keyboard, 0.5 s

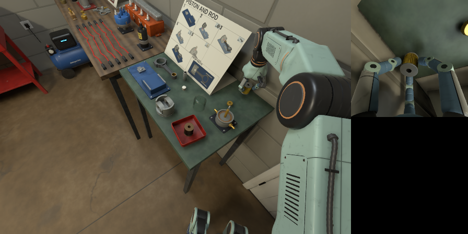R 347 539 540, 13 98 12, -90 7 44, 44, tips 0 -29 147, 26 15 147, -27 16 147. Base. Camera 580, 0 83 56, 100 0 0

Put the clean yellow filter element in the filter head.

> x24 thumb 0 5 -2 index -6 -3 -2 middle 6 -3 -2
